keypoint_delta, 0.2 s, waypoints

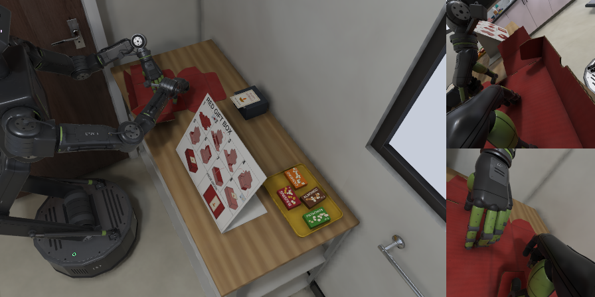R -177 1153 1195, 5 99 15, 19 -16 97, 28, tips 18 17 107, 16 76 108, 6 44 74, -10 40 66, -21 39 60. L -306 1172 1260, 2 100 -1, -54 2 84, 91, tips 16 5 123, 21 -102 125, 4 -100 125, -13 -103 122, -28 -101 104. Base. Camera 1188, 2 79 61, 100 -3 0

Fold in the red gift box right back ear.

R499519510498501501498500501t499500500i500500500m500499500r500500500l500500500 L500513498493498506495502497t500499501i500500500m500496501l500500499 B500500500
